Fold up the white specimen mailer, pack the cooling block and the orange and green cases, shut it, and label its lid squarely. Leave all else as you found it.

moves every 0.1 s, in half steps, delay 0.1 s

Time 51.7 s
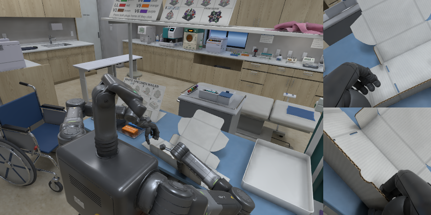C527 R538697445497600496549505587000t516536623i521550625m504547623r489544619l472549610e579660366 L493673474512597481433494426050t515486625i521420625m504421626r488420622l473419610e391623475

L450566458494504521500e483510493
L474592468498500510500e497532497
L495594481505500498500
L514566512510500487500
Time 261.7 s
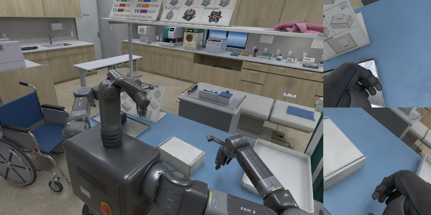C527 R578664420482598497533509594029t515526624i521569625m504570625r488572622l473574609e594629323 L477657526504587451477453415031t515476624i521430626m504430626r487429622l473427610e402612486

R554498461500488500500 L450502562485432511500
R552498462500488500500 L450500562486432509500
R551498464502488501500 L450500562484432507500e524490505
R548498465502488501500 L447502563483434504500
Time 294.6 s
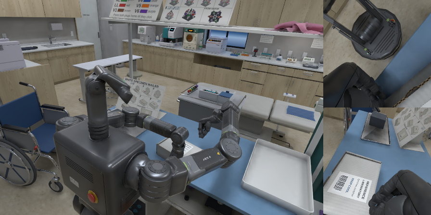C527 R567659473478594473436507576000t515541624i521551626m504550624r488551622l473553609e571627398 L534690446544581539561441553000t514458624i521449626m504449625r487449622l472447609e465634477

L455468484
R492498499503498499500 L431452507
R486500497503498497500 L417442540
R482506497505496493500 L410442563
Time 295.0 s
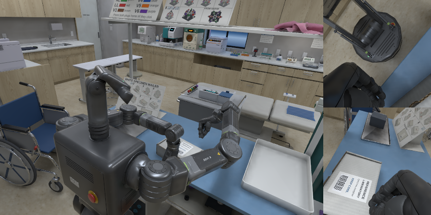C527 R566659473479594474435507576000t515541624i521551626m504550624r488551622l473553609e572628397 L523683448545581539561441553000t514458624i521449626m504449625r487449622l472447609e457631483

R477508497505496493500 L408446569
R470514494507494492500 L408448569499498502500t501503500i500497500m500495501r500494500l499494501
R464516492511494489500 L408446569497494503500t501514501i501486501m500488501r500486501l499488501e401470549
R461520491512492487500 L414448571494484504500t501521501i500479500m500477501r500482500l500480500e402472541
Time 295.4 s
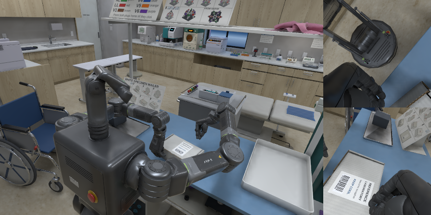C527 R562662472485596478433507574000t515541624i521551626m504550624r488551622l473553609e574631393 L506673460544581539560442555003t515463624i522445626m504444625r487443622l472441610e439626494

R459520490512492487500 L422450572489472506500t500518501i499484500m500483500r500482499l500486500e408476530
R462520491508494490500 L437458567486464509500t500510500i499489499m500489500r500489499l501491499
R468518494507494492500 L448464559484460509500l501494499
R474518496507496494500 L457470554484460509500
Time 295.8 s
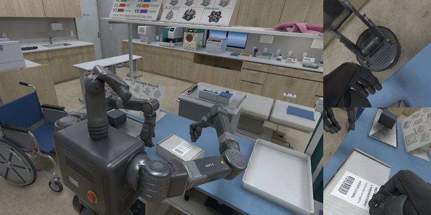C527 R556666471492598483430507571000t515541624i521551626m504550624r488551622l473553609e575633390 L494666472534585539551448568038t515480625i521427626m504427626r487426622l472427609e426623498

R476516495506496496500 L463472550484460509500
R478516496503498497500 L466474547483460510500
R480516496501498496500 L470474544484460509500
R482516497 L471476545484460509500
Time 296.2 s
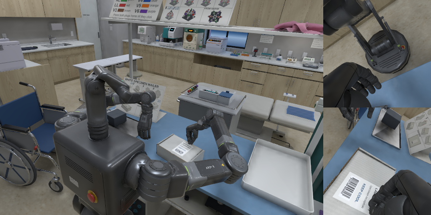C527 R551670470496599486429507570000t515541624i521551626m504550624r488551622l473553609e576636387 L485660482517592535531461587040t515480625i521426625m504426626r487425622l473423609e415622499

R482518497e501504496 L472478543484460509500
R481526499 L474480539484460509500
R481536499 L477480536486462507500e476490501
R486538497 L485486522491476505500
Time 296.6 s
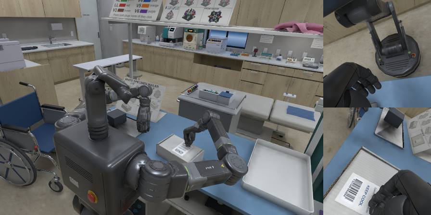C527 R548675470496599486429508570000t515541624i521551626m504550624r488551622l473553609e576638387 L480657490503596528508472596040t515480625i521426625m504426626r487425622l473423609e410621499

R494532498
R499520497 L498498499
R501508498m500500501 L501498498500500500500
R501496496500500500500
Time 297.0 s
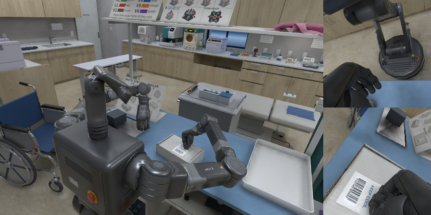C527 R547678470496599487429507570000t515541624i521551626m504548624r488550621l473553609e575640386 L479656491501597526504474596040t515480625i521426625m504426626r487425622l473423609e409620499

R497484501
R477482521
R453488542
R455508538
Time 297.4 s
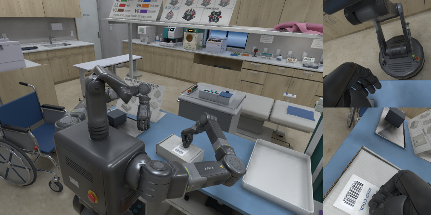C527 R543676474496599486429507570000t515541624i521551626m504549625r488551622l473553609e574639390 L479656491501597526504474596040t515480625i521426625m504426626r487425622l473423609e409620499

R475522518
R496520500
R502508494
R502496494
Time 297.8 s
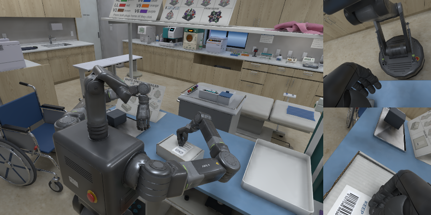C527 R540678477497599487429507570000t515541624i521551626m504548624r488550621l473553609e572640393 L479656491501597526504474596040t515480625i521426625m504426626r487425622l473423609e409620499

R497484490
R470482462
R445488437e520502454
R449510443e516506461
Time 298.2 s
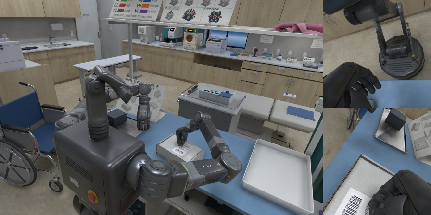C527 R537676473496599486429507570000t515541624i521551626m504549625r488551622l473553609e573640391 L479656491501597526504474597040t515480625i521426625m504426626r487425622l473423609e409620499

R476522473
R496520494
hold
R503494499
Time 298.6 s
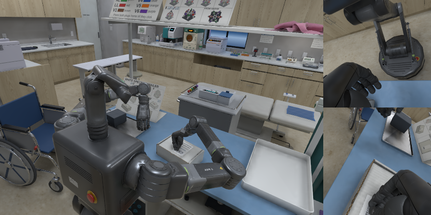C527 R532679468496599487429507570000t515541624i521551626m504548624r488550621l473553609e575641386 L479656491501597526504474596040t515480625i521426625m504426626r487425622l473423609e409620499

R507480494
R527478474
R544488455
R540510458
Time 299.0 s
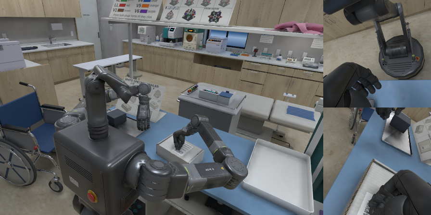C527 R536676465497599486429507570000t515541624i521551626m504549625r488551622l473553609e576640385 L479656491501597526504474597040t515480625i521426625m504426626r487425622l473423609e409620499

R520524478
R502520494
hold
hold
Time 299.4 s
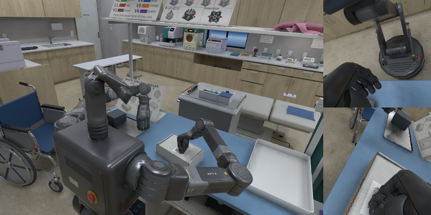C527 R539679461496599487429507570000t515541624i521551626m504547624r488550621l473553609e578641379 L479656491501597526504474596040t515480625i521426625m504426626r487425622l473423609e409620499

hold
hold
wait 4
R499492497
R496480494
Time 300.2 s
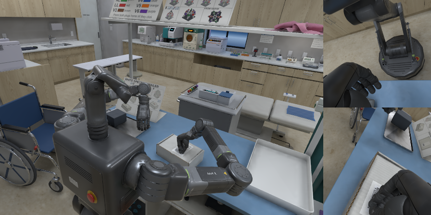C527 R539679461496599487429507570000t515541624i521550626m504547624r488550621l473553609e578641379 L479656491501597526504474596040t515480625i521426625m504426626r487425622l473423609e410620499

R483480483
R473488472
R475510475
R488524487
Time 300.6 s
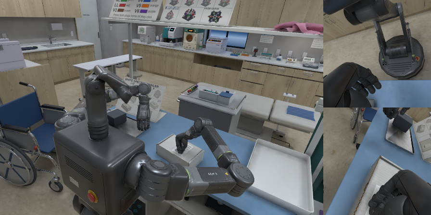C527 R536677458497599487429507570000t515541624i521551626m504549625r487551622l473553609e578641376 L479656491501597526504474596040t515480625i521426625m504426626r487425622l473423609e409620499

R497524497
R500508500
R503492499 L501500498
R499480504
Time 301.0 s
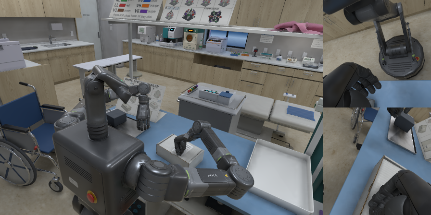C527 R535679457496599487429507570000t515541624i521551626m504547624r488550621l473553609e578642376 L479656491501597526504474596040t515480625i521426625m504426626r487425622l473423609e409620499

R475478525
R451488543e485492554
R455510536
R478524517
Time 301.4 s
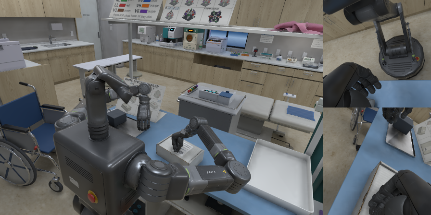C527 R530677463496599486429507570000t515541624i521551626m504549625r488551622l473553609e577641381 L479656491501597526504474596040t515480625i521426625m504426626r487425622l473423609e410620499

R496522500
hold
hold
hold
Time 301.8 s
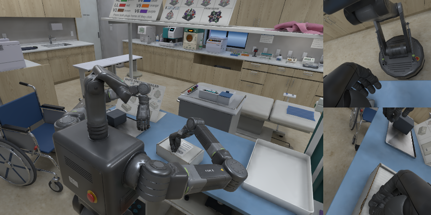C527 R528679464496599487429507570000t515541624i521551626m504548624r488550621l473553609e576642384 L479656491501597526504474596040t515480625i521426625m504426626r487425622l473423609e409620499

hold
R502466494t500501499i500500499m500504501r500503501l499502501
R508428490497504501500t500492500i500509501m500509501r500508501l498510501
R530412473497514503500t500482501i501519501m500519502r500518501l499518501
R554430451493524506500t500480501i500521501m500521501r500521500l500519500
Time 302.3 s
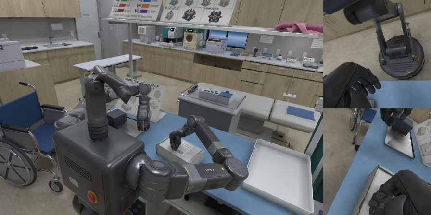C527 R530671463496599486430507571003t515537624i522556626m504554625r488556622l471559610e577637383 L479656491501597526504474597040t515480625i521426625m504426626r487425622l473423609e410620499

R574452433492530510500t500486500i499515499m500516500r500514499
R582464429492532510500r500508499l501507499
R586466429490534509500m500503500e521474409
R585466433490534509500
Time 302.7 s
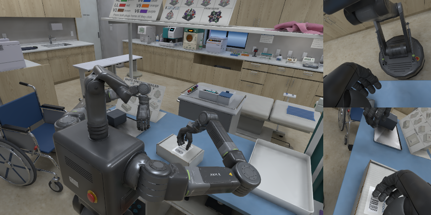C527 R542662453489598483443507582038t515520625i521574626m504573625r488573621l472575610e581635371 L479656491501597526504474596040t515480625i521426625m504426626r487425622l473423609e409620499

R584458436492532510500
R581454438494532509500
R580448439496530509500
R575452442496528509500
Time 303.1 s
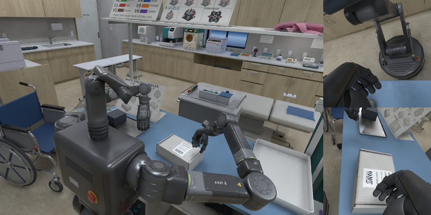C527 R558655441479596482461509592040t515519624i521575625m504574625r488575621l472577609e584630354 L479656491501597526504474596040t515480625i521426625m504426626r487425622l473423609e410620499

R550464462498520506500
R520484482
hold
hold
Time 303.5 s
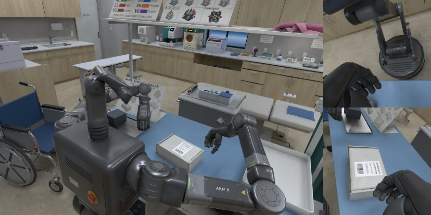C527 R568649433472595484474509596040t515519624i521575625m504574625r488575621l472577609e583627346 L479656491501597526504474596040t515480625i521426625m504426626r487425622l473423609e410620499

hold
hold
hold
hold
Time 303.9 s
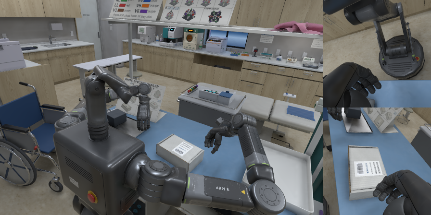C527 R568649433472595484474509596040t515519624i521575625m504574625r488575621l472577609e583627346 L479656491501597526504474596040t515480625i521426625m504426626r487425622l473423609e410620499

hold
hold
hold
hold
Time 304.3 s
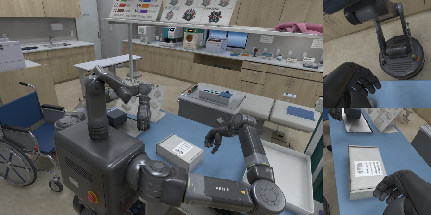C527 R568649433473595484474509596040t515519624i521575625m504574625r488575621l472577609e583627346 L479656491501597526504474596040t515480625i521426625m504426626r487425622l473423609e410620499

hold
hold
hold
hold
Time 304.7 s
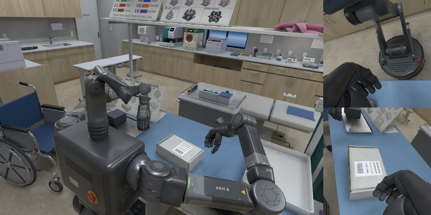C527 R568649433473595484474509596040t515519624i521575625m504574625r488575621l472577609e583627346 L479656491501597526504474596040t515480625i521426625m504426626r487425622l473423609e410620499

done
